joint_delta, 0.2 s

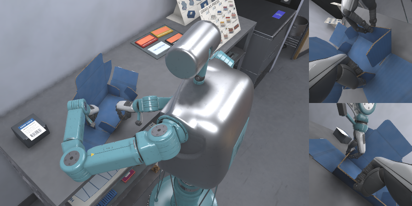R joints 29 -3 -65 118 -27 -100 51, 399 58 68, 29 3 -96, 95 9 29, 0, tips 15 31 123, 20 43 123, 5 45 123. L joints 74 43 -77 96 81 -57 -39, 518 152 43, 21 14 -97, -14 98 12, 0, tips 11 -38 124, 21 -49 125, 4 -50 122. Torso joints 328. Base. Camera -160 666 1040, 35 -58 -73, -85 -53 2

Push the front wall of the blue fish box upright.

R542466508457547444530500t503522492i498486493m500496498 L495494496485513496476500t507471488i499516492m500505498 T499
